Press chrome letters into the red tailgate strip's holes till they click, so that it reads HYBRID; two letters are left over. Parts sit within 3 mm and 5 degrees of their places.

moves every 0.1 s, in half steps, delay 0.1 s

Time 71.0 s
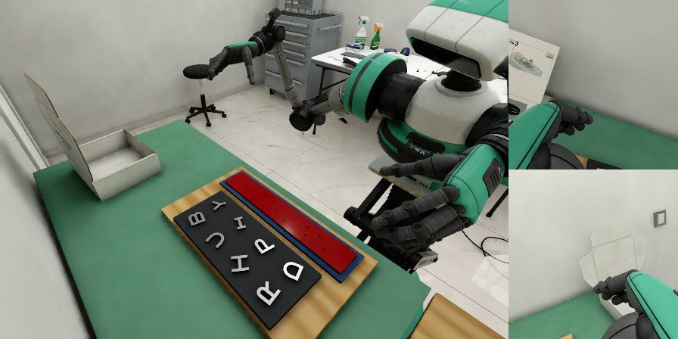C538 R484563439487559420403477499096t515488623i521606624m504606625r487607622l472604602e549617486 L547563317425557534539497592096t515512623i521394624m504394625r487393622l472396602e646587280

hold
Rm500498500
Ri498500500m500481499r500489501l500498501
Ri496500500m500456485r500458494l502476507
Ri495500500m502446462r502437467l506446496
Rm502461457r503451448l507440468
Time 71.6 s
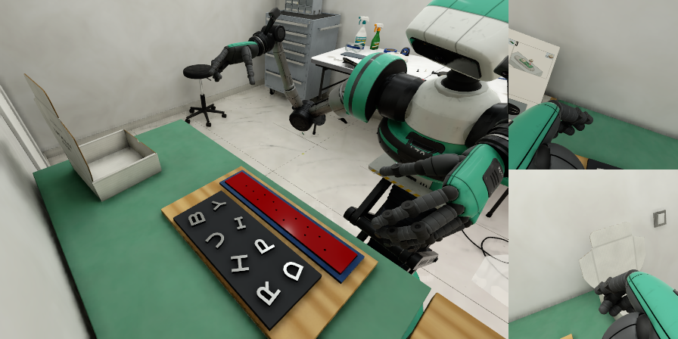C538 R484563439487559420403477499080t515488623i517606624m504559608r488560612l474574609e549617486 L547563317425557534539497592096t515512623i521394624m504394625r487393622l472396602e646587280

Ri498500500m502484471l505464455
Rl501490466
Rm500499494l500501485
Ri500499500m500500495r500501495l500501494
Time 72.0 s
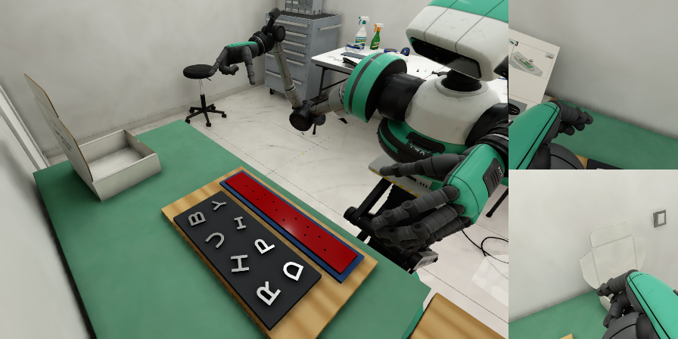C538 R484563439487559420403477499072t515488623i515605624m506543578r490539570l478538562e549617486 L547563317425557534539497592096t515512623i521394624m504394625r487393622l472396602e646587280

R496502493501500499500t500506501i500494501
R489506480504500499500t500511501i500489501
R479514459507500499500t500512501i500486498
R469524438510498496500t500511499i500486492
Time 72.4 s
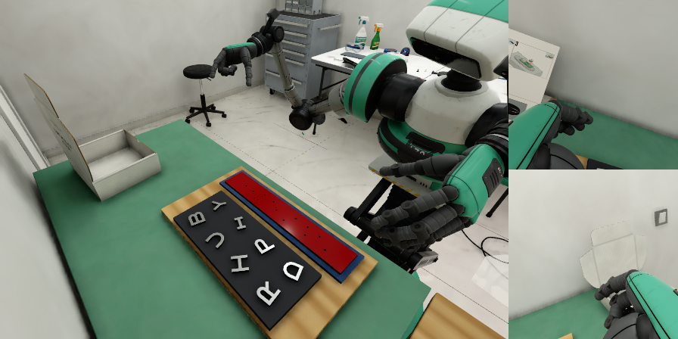C538 R482565434488561422402478498055t515498624i515593625m506544574r490540566l479539560e549616487 L547563317425557534539497592096t515512623i521394624m504394625r487393622l472396602e646587280

R464530420511498494500t500511493i500487484
R463534407511500494500t500513485i500491486
R467538400513500496500t500510484i500497492
R474538395513500496500t501508495i501496497
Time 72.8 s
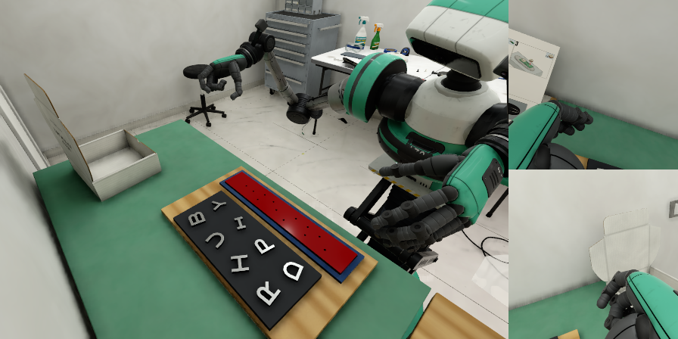C538 R475572416492568428402482494032t516514611i516578608m506544574r490540566l479539560e544609489 L547563316425558534539497592096t515512623i521394624m504394625r487393622l472396602e646587280

R484536394511500494500t500511502i502487496m500500497r500500497l500501498
R492536391511498494500t500500499i500499499m501500500r499500500l501500500
R501538394510498496500t500497495i499504501m500500501r500500501l500500501e458424497
R508540401510500496500i499507502e453462471
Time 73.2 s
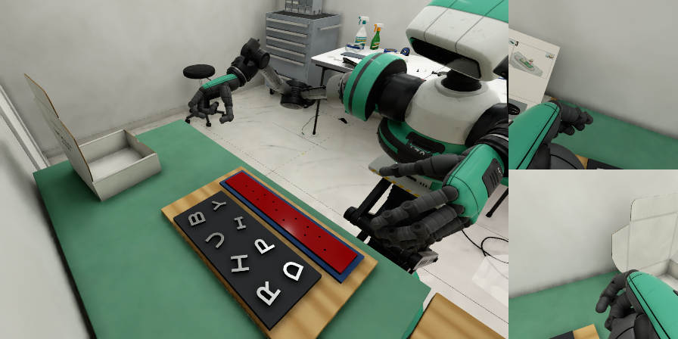C538 R474581393496575434401487491026t516518609i516575607m507544574r490540566l479539559e536594490 L547563316425558534539497592096t515512623i521394624m504394625r487393622l472396602e646587280

R514542404510502496500t500498498e450504439
R521542399510500496500
R532544399510498496500 L500498500
R542550404513498496500
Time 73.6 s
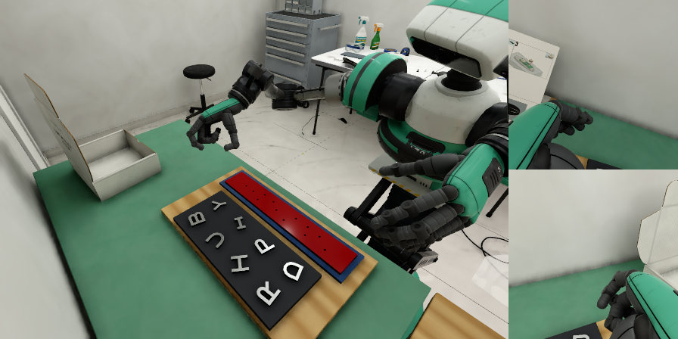C538 R478590373499580440401491490029t516516607i516577608m506544574r490540566l478539560e526598475 L547563317425558534539497592096t515512623i521394624m504394625r487393622l472396602e646587280

R551552415513498496500
R562554426513498496500
R565562435513500493500
R561568439513500493500
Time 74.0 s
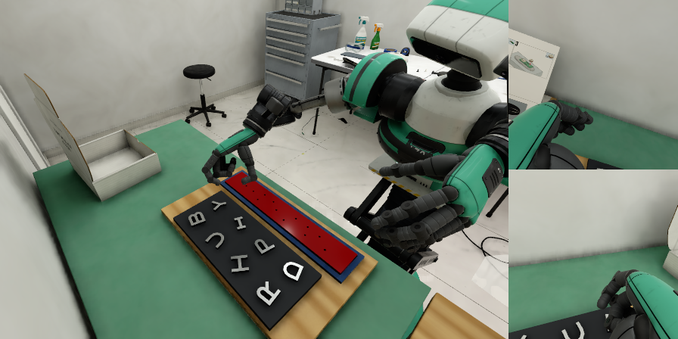C538 R491602357502585448401496489029t516516607i516577608m506544574r490540566l478539560e523604460 L547563317425558534539497592096t515512623i521394624m504394625r487393622l472396602e646586280

R545568443511498494500
R525560449508498497500
R511548460506500497500
R504536476504500499500e499506482
